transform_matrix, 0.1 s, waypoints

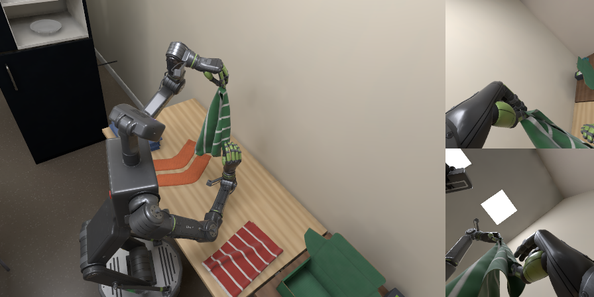R 448 87 1218, -5 73 69, 4 -68 73, 12, tips 15 30 124, 21 57 126, 4 56 125, -13 57 122, -28 62 110. L 415 160 1504, 57 -16 -81, -69 45 -57, 0, tips 14 -39 125, 22 -49 125, 4 -48 126, -13 -47 122, -28 -49 109. Base. Camera -4 -795 2217, 31 62 -72, 94 -31 14
right matrix: -0.998 0.044 -0.045 0.448 -0.063 -0.685 0.726 0.087 0.001 0.728 0.686 1.218; gripper: 0.012; thumb: 0.015 0.030 0.124; index: 0.021 0.057 0.126; middle: 0.004 0.056 0.125; ring: -0.013 0.057 0.122; little: -0.028 0.062 0.110
left matrix: -0.454 -0.686 0.568 0.415 -0.879 0.450 -0.159 0.160 -0.147 -0.571 -0.807 1.504; gripper: 0.000; thumb: 0.014 -0.039 0.125; index: 0.022 -0.049 0.125; middle: 0.004 -0.048 0.126; ring: -0.013 -0.047 0.122; little: -0.028 -0.049 0.109
base: 0.000 0.000 0.000

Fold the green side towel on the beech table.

right matrix: -0.998 0.044 -0.036 0.448 -0.056 -0.679 0.732 0.086 0.008 0.733 0.680 1.217; gripper: 0.007; thumb: 0.015 0.032 0.124; index: 0.021 0.053 0.126; middle: 0.004 0.053 0.125; ring: -0.013 0.053 0.122; little: -0.028 0.057 0.110
left matrix: -0.442 -0.690 0.574 0.415 -0.884 0.442 -0.150 0.160 -0.150 -0.574 -0.805 1.504; gripper: 0.001; thumb: 0.021 -0.079 0.102; index: 0.018 -0.027 0.114; middle: 0.006 -0.036 0.119; ring: -0.013 -0.048 0.122
